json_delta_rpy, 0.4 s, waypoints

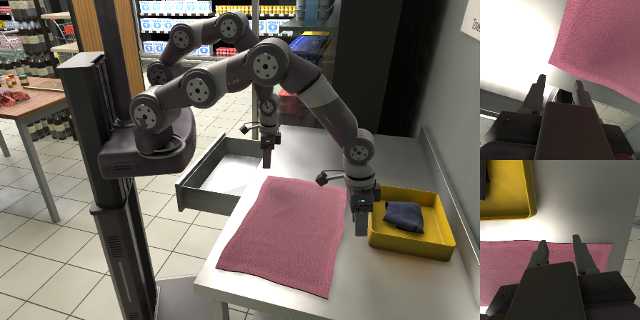R 554 -402 984, 15 -5 -99, -31 -95 0, 44. L 404 37 944, -2 1 -100, -23 -97 -1, 48. Base. Camera 175 -1013 1533, 11 87 -48, 99 -13 -2

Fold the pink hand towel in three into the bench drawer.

{"right": {"position": {"x": 30.7, "y": 117.0, "z": -39.2}, "rotation": {"roll": 0.2, "pitch": 0.4, "yaw": -6.3}}, "left": {"position": {"x": -18.6, "y": -74.2, "z": -16.4}, "rotation": {"roll": -0.6, "pitch": -1.1, "yaw": -10.1}}}
